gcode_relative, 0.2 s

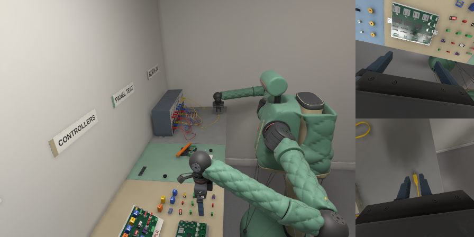R 464 -793 63, 0 -43 -90, -100 0 0, 24. L 456 698 256, 0 0 -100, 0 -100 0, 110. Base. Camera 336 1439 987, 23 -89 -40, -97 -21 -10

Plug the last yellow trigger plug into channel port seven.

T1 G91 G1 X0.8 Y1.5 Z-12.3 A0.0 B0.1 C-1.5 S23.7
